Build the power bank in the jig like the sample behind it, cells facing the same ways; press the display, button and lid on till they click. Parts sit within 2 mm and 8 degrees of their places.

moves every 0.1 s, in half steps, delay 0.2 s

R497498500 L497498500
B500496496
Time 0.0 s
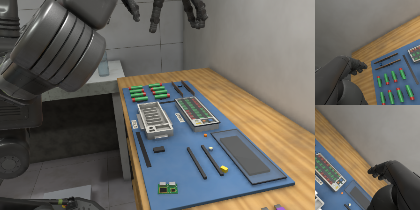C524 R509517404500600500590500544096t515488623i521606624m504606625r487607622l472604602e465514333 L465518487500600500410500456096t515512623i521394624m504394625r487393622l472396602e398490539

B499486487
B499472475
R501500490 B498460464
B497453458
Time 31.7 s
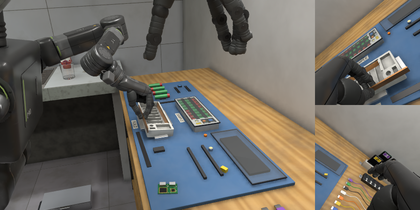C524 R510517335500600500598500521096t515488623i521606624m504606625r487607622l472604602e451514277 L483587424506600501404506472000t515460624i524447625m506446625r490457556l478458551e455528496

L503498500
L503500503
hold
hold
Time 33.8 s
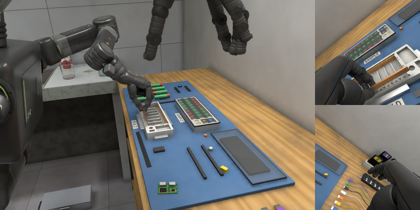C524 R510517335500600500598500521096t515488623i521606624m504606625r487607622l472604602e451514277 L482586437509600498404508475000t515460624i524447625m506446625r490457556l478458551e444528509

L497508500499498499500
L492502500499494499500
L490498504500494500500
L492498509
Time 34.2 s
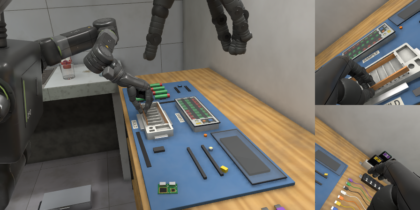C524 R510517335500600500598500521096t515488623i521606624m504606625r487607622l472604602e451514277 L482588437510599496404509474000t515460624i524447625m506446625r490457556l478458551e443531511

L495498511
L496500507503502500500
L497502503506506500500
L497504500510506501500
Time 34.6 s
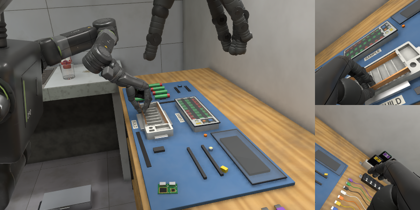C524 R510517335500600500598500521096t515488623i521606624m504606625r487607622l472604602e451515277 L481588438510599497404509472000t515460624i524447625m506446625r490457556l478458551e443531511

L497504500511504503500
L499504499
L499504499504500501500
L499502499
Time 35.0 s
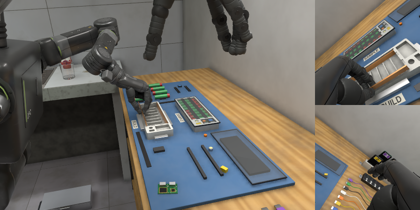C524 R510517335500600500598500521096t515488623i521606624m504606625r487607622l472604602e451514277 L481589438509600503403510476000t515460624i524447625m506446625r490457556l478458551e444530509

hold
hold
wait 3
L497498500
hold
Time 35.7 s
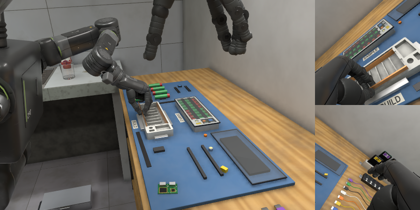C524 R510517335500600500598500521096t515488623i521606624m504606625r487607622l472604602e451515277 L481590438509600504403509476000t515460624i524447625m506446625r490457556l478458551e446530508

hold
hold
L497496500t502488496i499506498m500506497
Lt500497499i500502499m500502499
Lt500501500i500499500m500499500
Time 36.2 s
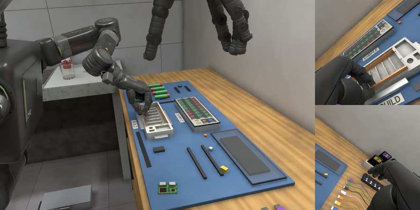C524 R510517335500600500598500521096t515488623i521606624m504606625r487607622l472604602e451515277 L481590438509600504403509476000t515460624i524447625m506446625r490457556l478458551e446530508

Lt500501500i499499500m500499500
Lt500502500i499498500m500498500
L499496501t500502500i500498500m500498500
L499490501t500506500i500494500m500494500r500501502l500501501
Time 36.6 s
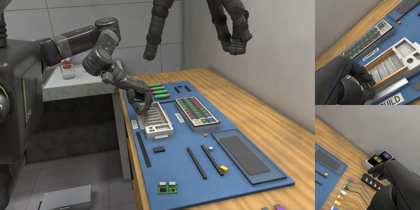C524 R510517335500600500598500521096t515488623i521606624m504606625r487607622l472604602e451515277 L481589438509600504403509476002t515462625i524445626m506445625r490457556l478458551e446530508

L497486503t500506500i500493500m500494500r500501504l500502503
L497488503r500501503l501502506
Lr500501506l501501503
hold
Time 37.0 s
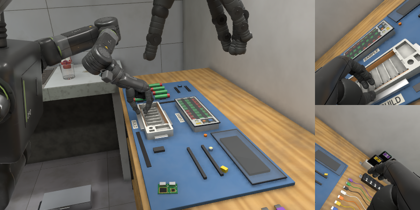C524 R510517335500600500598500521096t515488623i521606624m504606625r487607622l472604602e451515277 L481588438509600504403509476012t514467625i524440626m506440625r490458558l478459552e446529508

Lr500501505l500500502
Lr500500502
Lt500502500i500498500
Lt500510502i499487503m499507494
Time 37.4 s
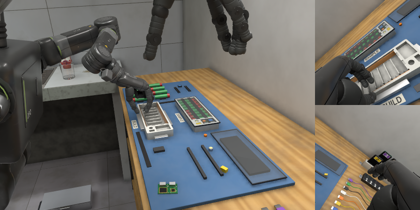C524 R510517335500600500598500521096t515488623i521606624m504606625r487607622l472604602e451515277 L481588438509600504403509476016t515468625i524437626m506438625r490460564l478460556e445529508

Lt500525502i498472502m499519476
Lt501536499i495465498m500519459r500500501l501501501
Lt501533496i495471495m501509463l501500501
Li494483496m501500475
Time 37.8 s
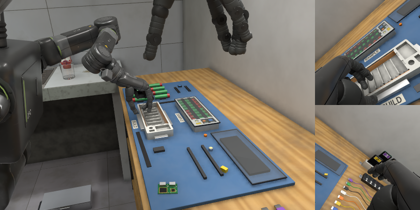C524 R510517335500600500598500521096t515488623i521606624m504606625r487607622l472604602e451514277 L481588438509600504403509476029t514479627i523423629m505447617r490460565l478460558e445529508

Lm500499489l500500501
Lm500500495
Lm500500498
hold
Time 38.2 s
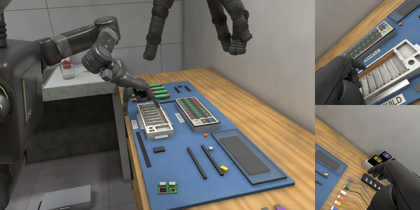C524 R510517335500600500598500521096t515488623i521606624m504606625r487607622l472604602e451514277 L481588438509600504403509476071t515511623i516394624m506456576r490460566l479460559e445529508

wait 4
L497498503t500498501i500501500
L496496513t500489502i500506502
L495494528499500501500i500510502e471492527
L492494554497500503500t500492502i500510503
L489494578499502504500t500480502i500523503m500500497r500500498l501500499
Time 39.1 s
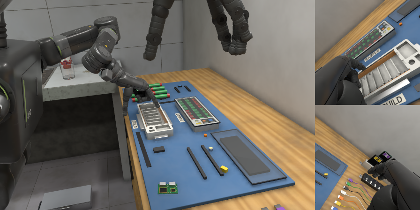C524 R510517335500600500598500521096t515488623i521606624m504606625r487607622l472604602e451515277 L481587438509600504403509476068t515509624i516396624m506456575r490460566l478461559e445529509

L486498595497502506500t499500499i499502499m500500499r500500501l501500500
L488498602497502506500t500490500i500508500m500500499r500500499
L486498603497502506500t501475497i501523497m500500498r500500497l500500498e377518562
L486496601499502507500t500503499i500496499m500500501r500500501l500500501e382516547
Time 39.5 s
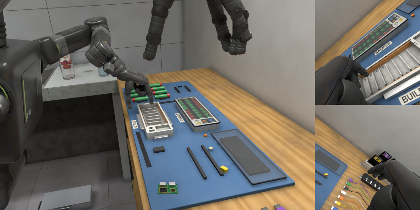C524 R510517335500600500598500521096t515488623i521606624m504606625r487607622l472604602e451514277 L479587452506600503403506477041t515492626i515415628m506456573r490460565l479461559e429530521

L488496596t500514499i500486498m500500502r500500501e387516536
L490498588499502504500r500500502
L491506561t500510499i500492499
L495512534
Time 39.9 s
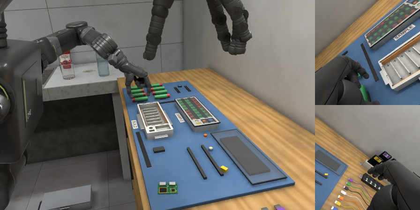C524 R510517335500600500598500521096t515488623i521606624m504606625r487607622l472604602e451514277 L477587473502600501403502478041t515491625i515413626m506457573r490460566l479461559e405534532

L496510513
hold
hold
hold
